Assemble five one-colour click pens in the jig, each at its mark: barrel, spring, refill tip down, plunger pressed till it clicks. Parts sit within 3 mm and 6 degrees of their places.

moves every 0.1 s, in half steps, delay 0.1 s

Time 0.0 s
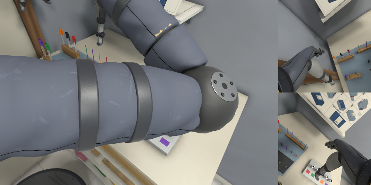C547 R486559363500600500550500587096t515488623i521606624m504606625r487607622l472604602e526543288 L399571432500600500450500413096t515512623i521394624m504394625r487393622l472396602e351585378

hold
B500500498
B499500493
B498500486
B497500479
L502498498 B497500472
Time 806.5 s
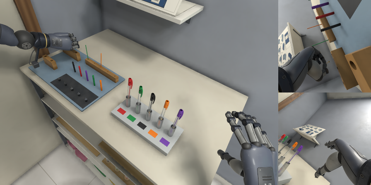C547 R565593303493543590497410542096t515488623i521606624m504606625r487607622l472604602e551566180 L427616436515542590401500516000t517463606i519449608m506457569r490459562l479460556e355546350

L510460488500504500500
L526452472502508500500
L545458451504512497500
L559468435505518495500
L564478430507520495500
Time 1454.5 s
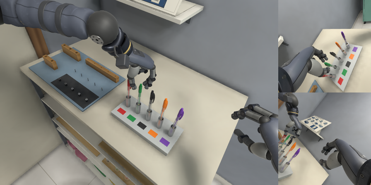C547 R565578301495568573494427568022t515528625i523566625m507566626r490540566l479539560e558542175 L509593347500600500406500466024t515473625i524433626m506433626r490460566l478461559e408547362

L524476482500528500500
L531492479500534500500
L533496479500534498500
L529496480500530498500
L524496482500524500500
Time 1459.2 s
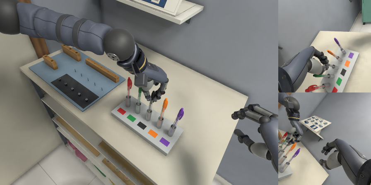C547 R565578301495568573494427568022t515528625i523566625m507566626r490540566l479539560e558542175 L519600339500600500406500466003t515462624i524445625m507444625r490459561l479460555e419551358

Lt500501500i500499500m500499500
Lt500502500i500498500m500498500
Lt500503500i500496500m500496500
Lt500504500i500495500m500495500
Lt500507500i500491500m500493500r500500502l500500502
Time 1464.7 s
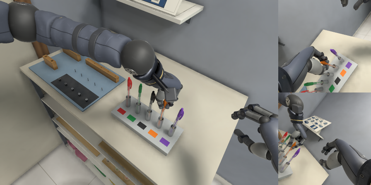C547 R565578301495568573494427568022t515528625i523566625m507566626r490540566l479539560e558542175 L528600332500600500413500451002t515463624i524447625m506446625r490459561l479460555e432552353

L500498500500534500500e486484512
L500500502500534500500
L500500500500534500500
L500500500500532500500
L498502502500520500500
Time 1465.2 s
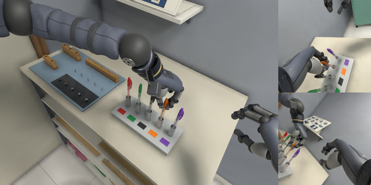C547 R565578301495568573494427568022t515528625i523565625m507566626r490540566l479539560e558542175 L529600332500600500401500483002t515463624i524447625m506446625r490459561l479460555e429549355

L498504500
L500504498
Lt500497499i499502500
Lt500499500i500501500m500501500
Lt500501500i500499500m500499500
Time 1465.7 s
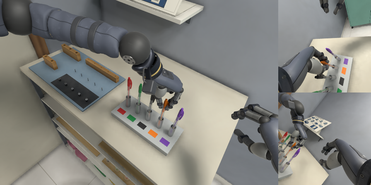C547 R565578301495568573494427568022t515528625i523566625m507566626r490540566l479539560e558542175 L529600332500600500401500486002t515463624i524446626m506445626r490459561l479460555e428549356

Lt500502500i500498500m500498500
Lt500503500i500496500m500496500
Lt500504500i500496500m500495500
Lt500508500i500490500m500490500r500500502l500500502
Lt500506500l500501502
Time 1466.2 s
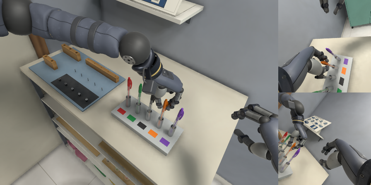C547 R565578301495568573494427568022t515528625i523566625m507566626r490540566l479539560e558542175 L529600332500600500401500486011t515468624i524442626m506440626r490459561l479460555e428549356

Lr500500502l500501503
Lr500500502
Lr500500502
Lr500500502l501500501
hold
Lr500501501
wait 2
L500488500
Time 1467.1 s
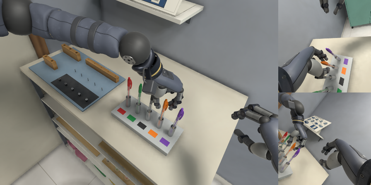C547 R565578301495568573494427568022t515528625i523566625m507566626r490540566l479539560e558542175 L529600332500600500401500486024t515473624i524434626m506433626r490460566l479461559e428549356

L498474500
L498458500
L500450500
L500452500
L500466500
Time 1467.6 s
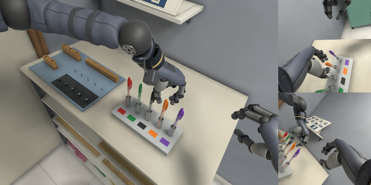C547 R565578301495568573494427568022t515528625i523566625m507566626r490540566l479539560e558542175 L529592332500600500401500486024t515473624i524434626m506433626r490460566l479461559e428545357

L500482500
hold
hold
hold
L489494494
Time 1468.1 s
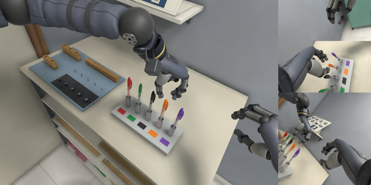C547 R565578301495568573494427568022t515528625i523566625m507566626r490540566l479539560e558542175 L529588332500600500401500486024t515473624i524434626m506433626r490460566l479461559e429543357

L478488485e487488508
L458478476
L437474473
L417478486
L402488504
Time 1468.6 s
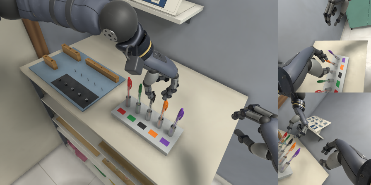C547 R565578301495568573494427568022t515528625i523566625m507566626r490540566l479539560e558542175 L518583327501600500401501486024t515473624i524434626m506433626r490460566l479461559e423541360

L393494514
L393496518
L403498516e400488507
L417498512
L441498509
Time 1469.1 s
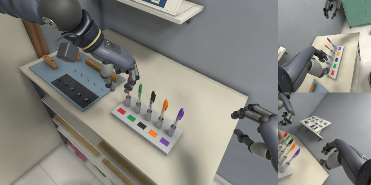C547 R565578301495568573494427568022t515528625i523566625m507566626r490540566l479539560e558542175 L491582330501600500401501485024t515473624i524434626m506433626r490460566l479461559e397540364

L461500508
L481500505
hold
hold
hold
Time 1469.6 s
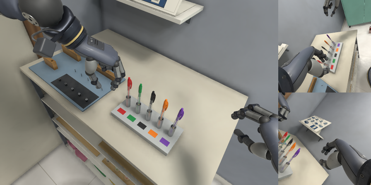C547 R565578301495568573494427568022t515528625i523566625m507566626r490540566l479539560e558542175 L484582332500600500401500486024t515473624i524434626m506433626r490460566l479461559e387539363

L514500498500502500500
L528502496
L549506493500504500500
L569508490500506500500
L587510487500508500500
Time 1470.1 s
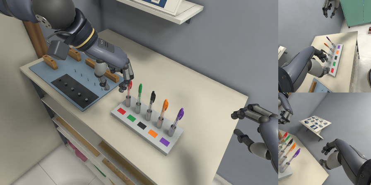C547 R565578301495568573494427568022t515528625i523566625m507566626r490540566l479539560e558542175 L492582331500600500401500488024t515473624i524434626m506433626r490460566l479461559e393540364

L597512488500510500500e594504494
L599512487500510500500
L599510487500508500500
L599510485500508498500
L599510485502510498500
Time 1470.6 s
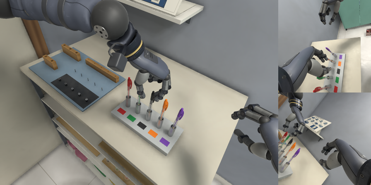C547 R565578301495568573494427568022t515528625i523566625m507566626r490540566l479539560e558542175 L520586327499600499400499497024t515473624i524434626m506433626r490460566l479461559e423542360

L589510487502508500500
L577508489500506500500
L558506494500506498500
L536504497e530494485
L516502500e513494494
